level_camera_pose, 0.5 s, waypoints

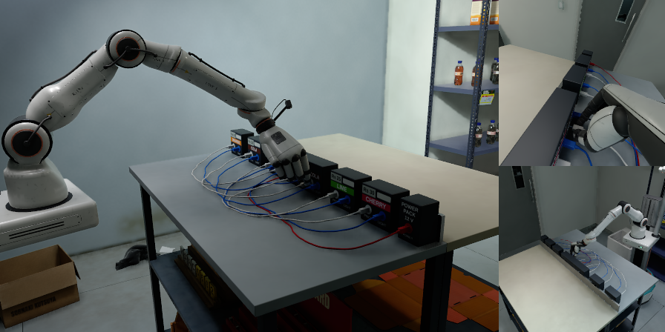R 154 440 1328, 34 92 18, 37 5 -93, 0, tips 21 52 176, 23 82 178, 10 63 91, -14 60 82, -31 59 74. Base. Camera 492, -1 28 96, 100 4 0
R538610582534592518537505407000t500500500i500500500m500500500r500500500l500500500 B500500500

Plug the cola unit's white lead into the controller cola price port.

R539610583534592518537504407000t503517494i503482493m500501499r500501498l500501499
